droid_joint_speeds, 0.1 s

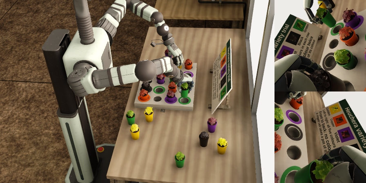R joints 108 5 59 95 34 12 -44, 495 88 114, 0 0 -100, 71 70 0, 39, tips 13 14 104, 18 66 106, 3 65 106, -11 60 102. L joints 131 83 38 121 41 0 -92, 424 306 113, 0 0 -100, -79 61 0, 39, tips 12 -12 104, 17 -64 105, 3 -64 105, -10 -58 102. Torso joints 744. Base. Camera 598 -1388 1370, -18 74 -65, 98 17 -8

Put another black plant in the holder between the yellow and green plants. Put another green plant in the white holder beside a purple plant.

[-0.26, -0.08, -0.17, -0.13, -0.21, 0.16, -0.13, 0.70, 0.000, 0.000, 0.000, 0.000, 0.000, 0.000, 0.000, 0.000, 0.000, 0.000, 0.000, 0.000, -0.36, -0.12, -0.19, -0.12, -0.52, 0.12, -0.18, 0.70, 0.000, 0.000, 0.000, 0.000, 0.000, 0.000, 0.000, 0.000, 0.000, 0.000, 0.000, 0.000, 0.000, 0.000, 0.000, 0.00]
